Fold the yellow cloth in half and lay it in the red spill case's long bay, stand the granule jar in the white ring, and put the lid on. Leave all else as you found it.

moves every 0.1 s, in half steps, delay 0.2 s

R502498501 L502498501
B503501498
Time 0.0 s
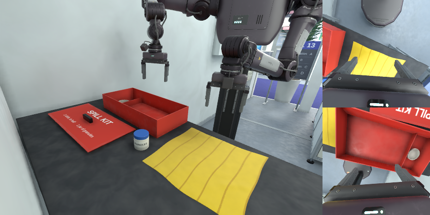C522 R491544441500600500409500542110e481444507 L558557384500600500591500458110e635525425

B510503494
B520505489
B529507485
B537510480
B543511477
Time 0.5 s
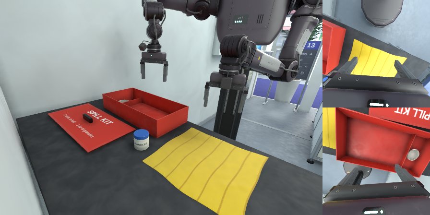C522 R487544436500600500411500545110e481443502 L553557376500600500589500455110e632525417

B547512475
B548512474
B547511474
B543510476
B538509479
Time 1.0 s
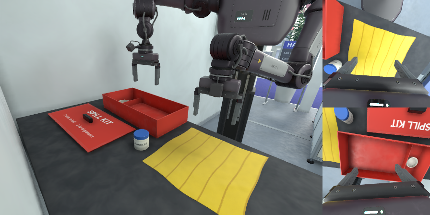C522 R479544423500600500415500553110e478444490 L539557358500600500585500447110e620525389

B531508483
B523506488
B514504492
hold
hold
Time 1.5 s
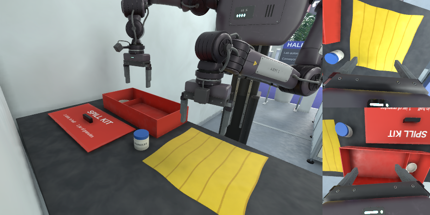C522 R472544415500600500418500558110e476445483 L528557346500600500582500442110e612525373

hold
hold
hold
hold
hold
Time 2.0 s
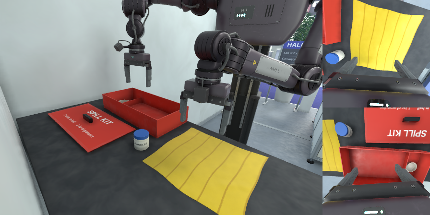C522 R473544416500600500418500558110e476444482 L529557347500600500582500442110e612525373

hold
hold
hold
R508500500499496502483 L506500499499498502483
R516502498495490505460 L509502496497496503460
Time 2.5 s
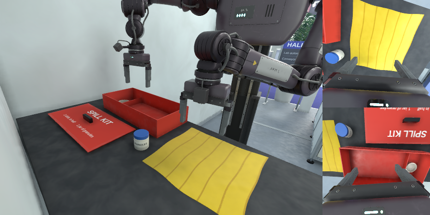C522 R473544415500600500418500558110e476444482 L528557347500600500582500442110e612525373

R528506495490482509460 L515504494493492504460
R538508495486476511460 L519504493491490506460
R543508490484472512460e531604552 L521504493489488507500
R544510487484470512462e539600544 L523506492489486507460
R543512490484470510500e544572539 L522508491491486506465
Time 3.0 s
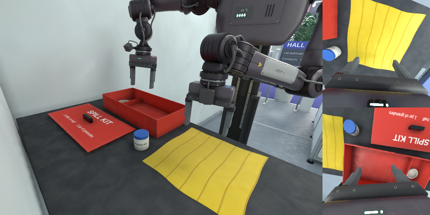C522 R480546413493599489409498542073e481461492 L532558345496600493586500449085e618527371

R541512484483470508500 L522506489491486506500
R539512482483470508500 L524506490491484504500
R540510478483470508500 L524508490491482504500
R541512474485470506500 L526508490491480504500
R540514470484470504500 L528508487490476502500
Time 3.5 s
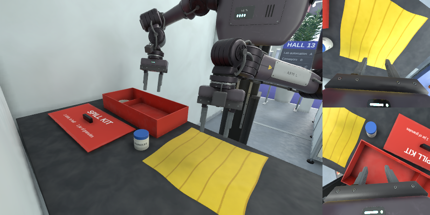C522 R491550409491595471401495514050e493478502 L538560342493598483593500462050e628528367

R541516464486468503500 L527510485492474502500
R539516456490466502500 L530510487494472501500
R533516449494470499500 L530512489496468501500
R529516448498474499500 L528512487498466500500
R521516452502478500500 L524512488502468500500
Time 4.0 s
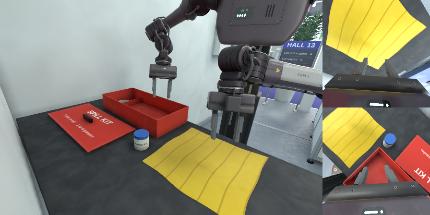C522 R501554398500592460401493485050e492481499 L545563339497597475599500488050e634526361

R516516453504480501500 L522510491504470501500
R515516451509482502500 L523510492506470501500
R513516450513484501500e486558409 L523512492506468501500
R508518449515486503500e476534401 L520514491509466502500
R504520450517486504500e475524395 L519516491511466504500
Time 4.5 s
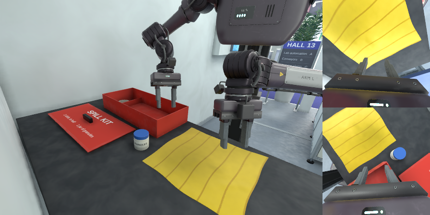C522 R505560384506594467406494466050e488497480 L551567336504598479598500519050e635526361

R506522455517486504500e479516396 L517518494511468504500
R507524459518486506500e480502400 L517518494511468504500
R510526465520484507500e480486400 L518520496512468505500
R511530471520482507500e483478403 L516522496510468508500
R516536480518478508500e493484417 L513524495510468508500
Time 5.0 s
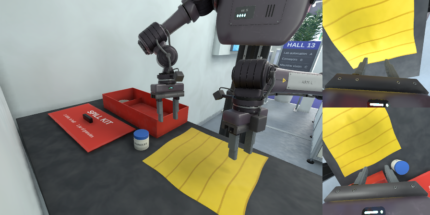C522 R506567371505599485412497453050e482499452 L555572334505600492587500549050e635528367

R522542489516474506500e505496433 L513528495508468506500
R529544499512470505500e506498449 L513530495505472505500
R533544509508468506500e501492463 L512528497503476503500
R529536511503474505500e500490475 L510522498502482501500
R521524511502482501500e499492486 L508516498500488502500
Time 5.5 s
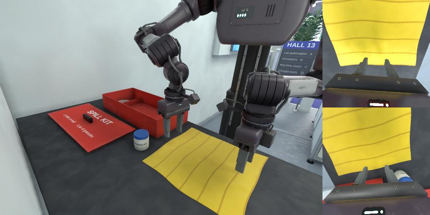C522 R513580369500600499429500429050e482497435 L558581332500600500569500572050e633530376

R512512507500488500500 L504508499
R507504504 L502502501500498500500
R504500501500500500500
R502498501
hold
